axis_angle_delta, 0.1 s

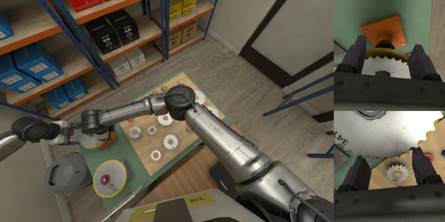R 376 261 120, 1 16 -99, 100 -8 0, 70. L 389 420 121, -1 -17 -99, 100 -8 0, 70. Base. Camera 215 -11 686, 35 -7 -93, -19 -98 0

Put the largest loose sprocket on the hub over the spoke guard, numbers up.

right position: 0.1 0.3 -0.2; rotation: 0.92 -0.23 -0.33 0.7; gripper: 6.8
left position: 0.0 -0.4 -0.3; rotation: -0.92 0.22 -0.31 0.5; gripper: 6.9
base: 0.0 0.0 0.0
